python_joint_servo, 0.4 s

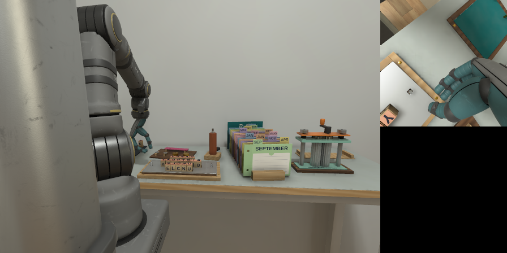R joints -37 8 -31 114 8 60 -88, 394 31 76, 1 -55 -83, 0 83 -55, 14, tips 13 26 104, 18 53 105, 4 52 105. Torso joints 441. Base. Camera -315 -226 292, 97 13 -18, 13 -99 -2
arm.servo_j([-0.654, 0.134, -0.549, 1.985, 0.148, 1.039, -1.543])
arm.gripper.move(0.014)
arm.move_thumb(0.013, 0.026, 0.104)
arm.move_index(0.018, 0.053, 0.105)
arm.move_middle(0.004, 0.052, 0.105)
torso.move(0.441)
base.move(0.000, 0.000, 0.000)

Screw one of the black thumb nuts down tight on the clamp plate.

arm.servo_j([-0.572, 0.093, -0.568, 1.968, 0.313, 1.113, -1.714])
arm.move_thumb(0.013, 0.027, 0.104)
arm.move_index(0.018, 0.052, 0.106)
arm.move_middle(0.003, 0.052, 0.105)
